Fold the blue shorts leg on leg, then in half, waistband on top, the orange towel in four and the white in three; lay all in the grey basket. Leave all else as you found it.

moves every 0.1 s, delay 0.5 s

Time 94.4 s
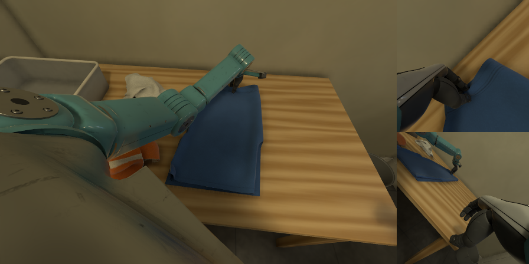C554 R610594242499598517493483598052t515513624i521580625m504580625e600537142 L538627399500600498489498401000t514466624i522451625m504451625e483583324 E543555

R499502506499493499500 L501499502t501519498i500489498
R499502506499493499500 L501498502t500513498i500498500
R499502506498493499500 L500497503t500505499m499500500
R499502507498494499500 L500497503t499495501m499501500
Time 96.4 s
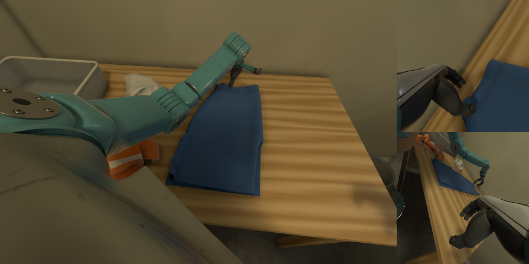C554 R607598256497600508448492585055t515512624i521582625m504582625e611552163 L534617400491599507464503407056t515489624i521417626m504418625e478584326 E543555

R499502508499493499500 L491495495506516504500
R498503508499493499500 L490496495506516504500
R498502508498493500500 L490497495506516503500
R499502507498493500500 L490497495506516503500
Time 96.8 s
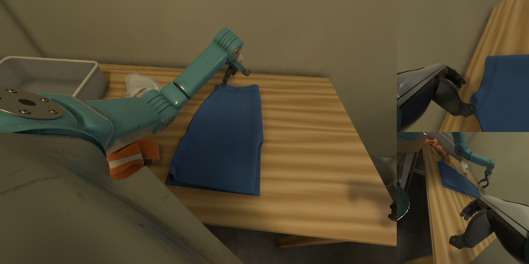C554 R606599260498600506440494579055t515512624i521582625m504582625e612554169 L530612399487598515445505417056t515489624i521417626m504418625e471586326 E543555

R499502506499493499500 L490497496506516503500
R498502506499494499500 L490497496506515503500
R499501506499494499500 L490497495506515503500
R499501505499493499500 L491498496506516503500
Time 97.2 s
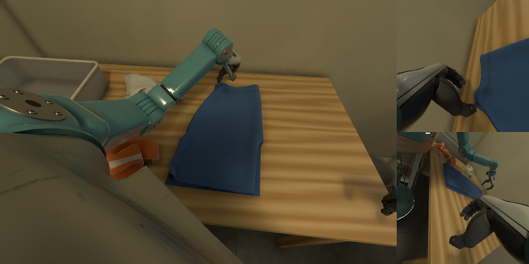C554 R605600263498600504432496573055t515512624i521582625m504582625e613556175 L526610397486595527427508432056t515489624i521417626m504418625e462588326 E543555

R499501504499493499500 L492499497506516503500
R499501504499493499500 L493500497506516503500
R500501503499494499500 L495500497506515503500
R500501502499496500500 L497500498503509502500
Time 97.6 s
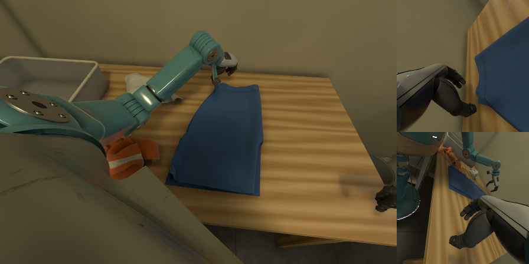C554 R605601266499600502425498566055t515512624i521582625m504582625e614557181 L522608395490592538413510452056t515489624i521417626m504418625e452589327 E543555

L499500499501503501500
R500500500 L500500500
hold
hold
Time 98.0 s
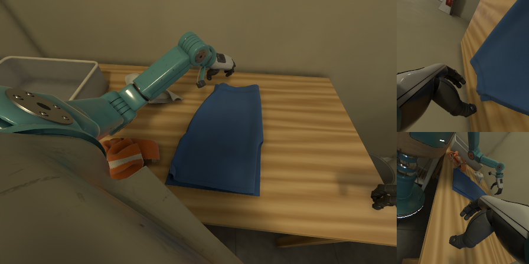C554 R605601268500600501419500558055t515512624i521582625m504582625e614558186 L519608394496587549404509474056t515489624i521417626m504418625e442587327 E543555

L501500500 B500499501
L503500500 B501499502
L504500500500501500500 B501499503
L504500500 B501498505
L505500499500502500500 B501497506
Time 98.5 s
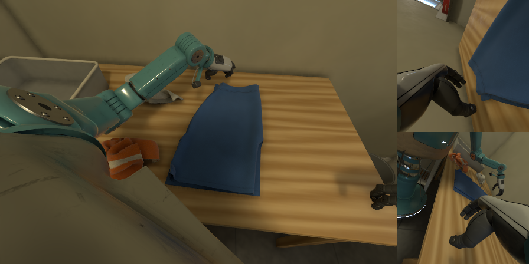C554 R605601268500600500417500556055t515512624i521582625m504582625e614558188 L518608394497586551402508480056t515489624i521417626m504418625e440586327 E543555

L507500499 B501497508
L508500499500502500500 B501497509
L508500499500502500500 B501496510
L510500498500502500500 B502496511
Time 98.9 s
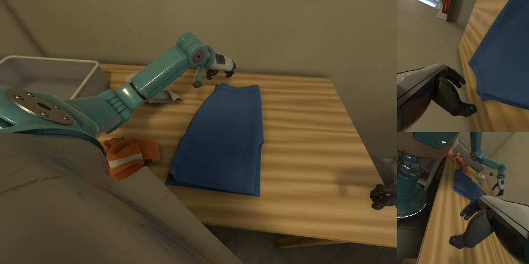C554 R605601268500600500417500556055t515512624i521582625m504582625e614558188 L519608394497586551402508481056t515489624i521417626m504418625e441586327 E543555

L512500498500503500500 B502495513
L512501499500503500500 B502495514
L512500498500503500500 B503494515
L514499497500503500500 B503494516
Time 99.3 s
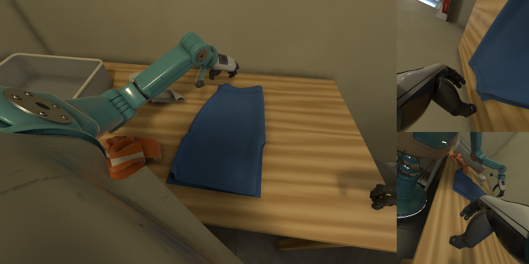C554 R605601268500600500417500556055t515512624i521582625m504582625e614558188 L522608393499586551402508483056t515489624i521417626m504418625e443586328 E543555

L515500497500504500500 B503494517
L515500497500504500500 B503493518
L516501496500504500500 B503493519
L518500496500504500500 B503492520
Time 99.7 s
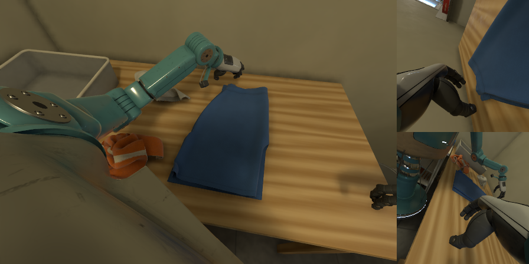C554 R605601268500600500417500556055t515512624i521582625m504582625e613558188 L527608393501586551401508487056t515489624i521417626m504418625e446586329 E543555

L517500495500504500500 B503492521
L518500495500504499500 B503492521
L518500495500505500500 B504492522
L519500494500505500500 B504492523
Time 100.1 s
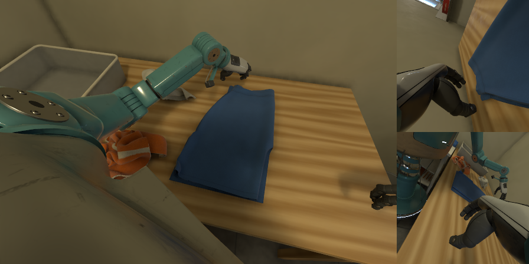C554 R605601268500600500417500556055t515512624i521582625m504582625e613558187 L534608391503586550401508492056t515489624i521417626m504418625e451586330 E543555

L519500493500505500500 B504491523
L519500493500505500500 B504491523
L520499492500505500500 B504491524
R500500500 L520500492500505500500 B504491524
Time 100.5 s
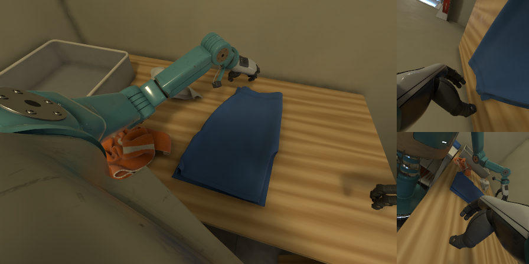C554 R605601268500600500417500556055t515512624i521582625m504582625e613558187 L541608389507586550400509498056t515489624i521417626m504418625e456585330 E543555

L519500492500505500500 B504491524
L519500491500505500500 B504491524
L519500491500505500500 B504491525
L519500491500505500500 B504491525
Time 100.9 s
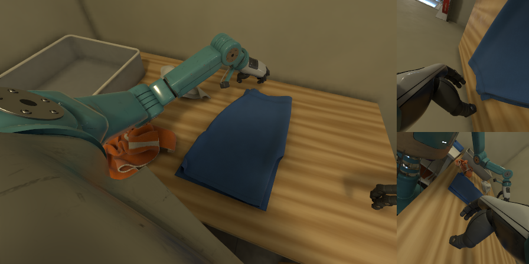C554 R605601268500600500417500556055t515512624i521582625m504582625e614558188 L551608386510586550401508507056t515489624i521417626m504418625e463584330 E543555

L519500491500505500500 B504491524
L519500490500505500500 B504491524
L518500490500505499500 B504491524
L517500490500505499500 B504491523
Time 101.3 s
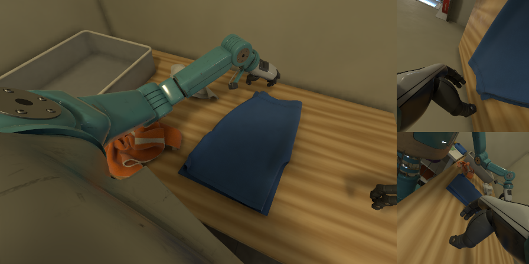C554 R605601268500600500417500556055t515512624i521582625m504582625e613558187 L558608383514586549401508513056t515489624i521417626m504418625e468583330 E543555

L517500490500504500500 B503491522
L517500490500504500500 B503491522
L516500489500505500500 B504492522
L515500490500505500500 B504492521
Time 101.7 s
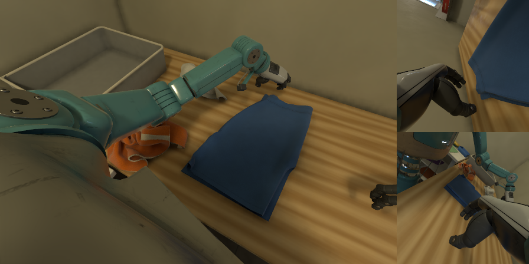C554 R605601268500600500417500556055t515512624i521582625m504582625e613558187 L566608379517586548402508520056t515489624i521417626m504418625e474582330 E543555

L514500490500504500500 B503492520
L513499490500504500500 B503493520
L513500490500504500500 B503493519
L512501492500503500500 B503493517
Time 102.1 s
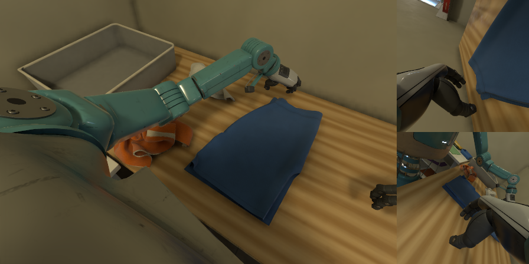C554 R605601268500600500417500556055t515512624i521582625m504582625e613558187 L573608375521586547404509527056t515489624i521417626m504418625e479580329 E543555

L512500491500503500500 B503494516
L511499491500503500500 B502495516
L509500492499503500500 B502495515
L508500492500503500500 B502495513
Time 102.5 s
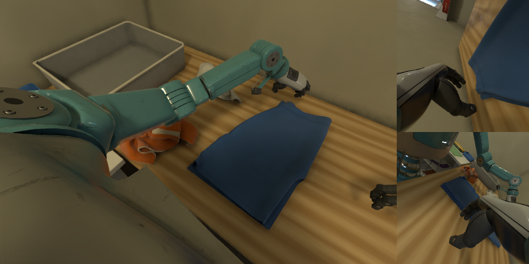C554 R605601268500600500417500556055t515512624i521582625m504582625e613558188 L579607370524586545406509533056t515489624i521417626m504418625e484579327 E543555

L508500493500503500500 B502495512
L507500494500502500500 B502496511
L506500495500502500500 B502496509
L505500495 B501497508
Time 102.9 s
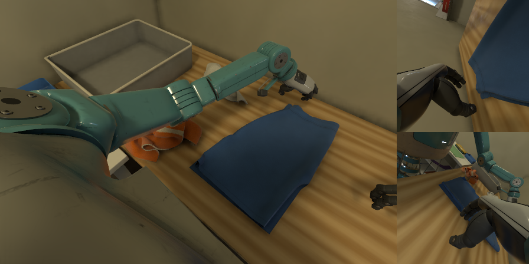C554 R605601268500600500417500556055t515512624i521582625m504582625e613558187 L584608366525586544407508537056t515489624i521417626m504418625e487577326 E543555

L505500496500501500500 B501497507
L503500497500501500500 B501498505
L502500498 B501499504
L502500498500501500500
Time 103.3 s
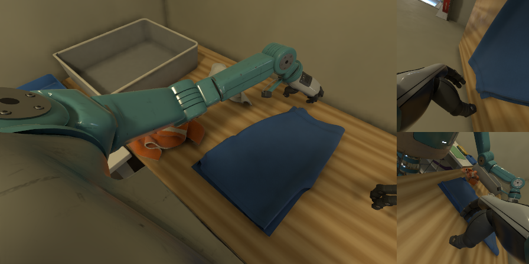C554 R605601268500600500417500556055t515512624i521582625m504582625e614558188 L587607363527586543409509540056t515489624i521417626m504418625e490576325 E543555

B500499501
hold
hold
hold
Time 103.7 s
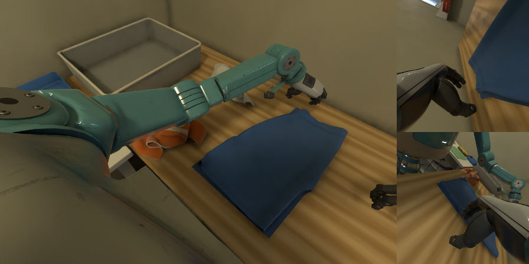C554 R605601268500600500417500556055t515512624i521582625m504582625e614558188 L589608362528586542410509542056t515489624i521417626m504418625e491576324 E543555

hold
E489499
E463498
E429497
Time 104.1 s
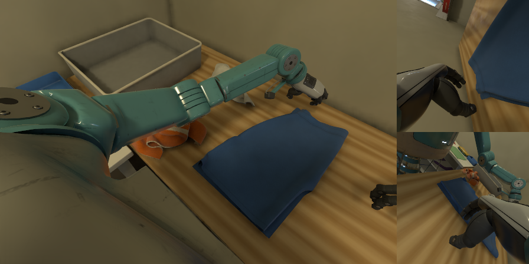C554 R605601268500600500417500556055t515512624i521582625m504582625e614558188 L589608361528586542410509543056t515489624i521417626m504418625e491576324 E543555

E398496
E381495
E382495
E400496
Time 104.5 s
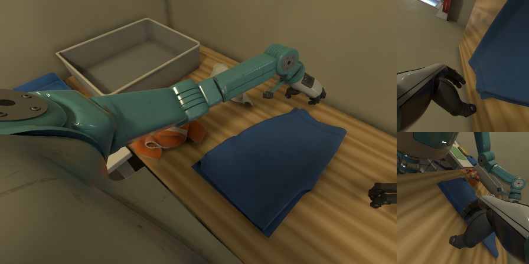C554 R603601273500600500415500552055t515512624i521582625m504582625e616558194 L583608366526586543408509538056t515489624i521417626m504418625e487576323 E540554

E433497
hold
hold
hold
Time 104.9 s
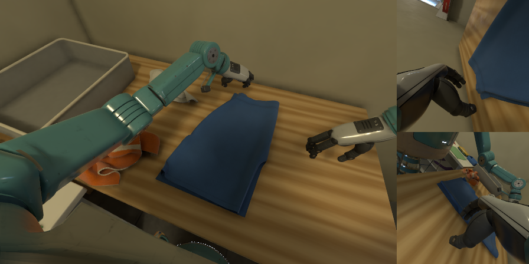C553 R578602310500600500401500515055t515512624i521582625m504582625e621558243 L524608388507586550400509499056t515489624i521417626m504418625e452576311 E517553

hold
hold
hold
R495500510504503501500 L500501501501500500500
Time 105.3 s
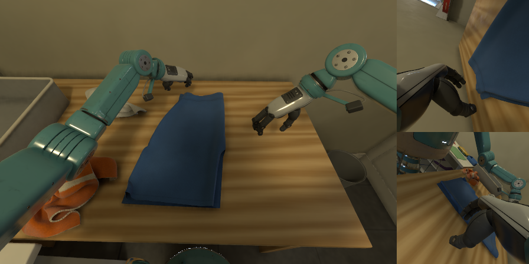C552 R552602330500600500401500486055t515512624i521582625m504582625e613558277 L478608388492586550405509470056t515489624i521417626m504418625e431576295 E500553

R489501520508506503500 L500503501502500499500
R485502528509507504500 L500505502502499499500
R483503533509507504500 L500505503502499499500
R480503538510507504500 L501505503502499499500
R479504540510507504500 L501506504503499499500
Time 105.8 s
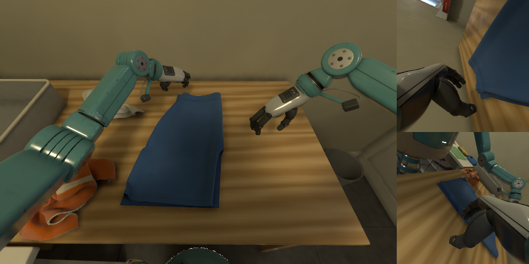C552 R551602331500600501401500485055t515512624i521582625m504582625e612558278 L476608388492586550405509470056t515489624i521417626m504418625e430576294 E500553

R479505541510507503500 L500507504503500499500
R479505541510507503500 L500507504502500499500
R481505538510507504500e479504513 L500506505502499499500
R483506535510507504500e481504510 L501507505502499499500
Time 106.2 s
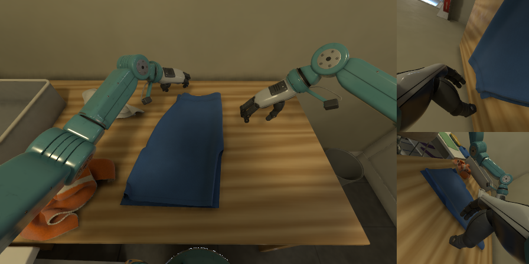C552 R544603344495599513400496495055t515512624i521582625m504582625e609560281 L476610389492585553406511469056t515489624i521417626m504418625e431577293 E500553

R485508533510508502500e482505508 L501507504503499499500
R485510531510509501500e481506508 L501507504
R486512530510509500500 L501507504502500499500
R487514530510509500500 L501506505503500499500
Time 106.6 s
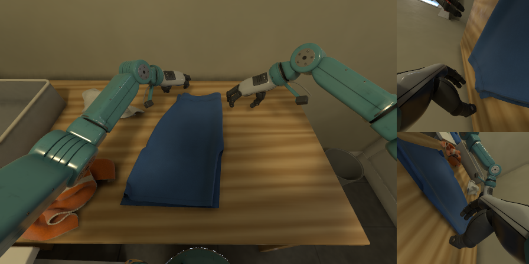C552 R535605361492596527400491504055t515512624i521582625m504582625e599563288 L477613391493583555406513469056t515489624i521417626m504418625e432579293 E500553

R487516529510509500500 L500507504503499499500
R487517528509509501500 L500506504502499499500
R489517526509509501500 L500505503502499499500
R491516522510509500500 L500504503502499499500
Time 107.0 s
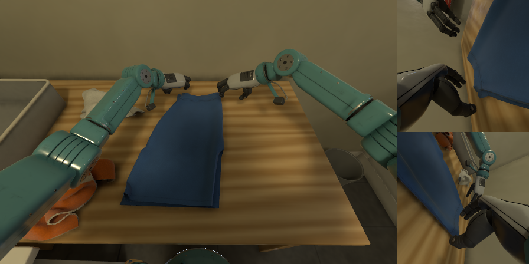C552 R529608375494591541402487514055t515512624i521582625m504582625e591565292 L477615393494581558406515468056t515489624i521417626m504418625e433579293 E500553

R492514517510509500500 L501504502502500499500
R494511512509509500500 L501503501502500499500
R497507507 L500502501
R499502503502502500500
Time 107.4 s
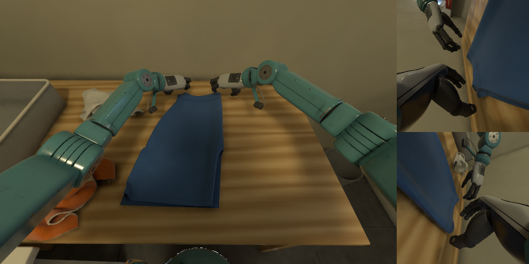C552 R524614388499585553405483525055t515512624i521582625m504582625e580568295 L477618395494579561407518468056t515489624i521417626m504418625e435579293 E500553

hold
hold
R500503499 L501503499t500503500i500497500m500497500
R500507498 L502507499t500504500i500496500m500496500
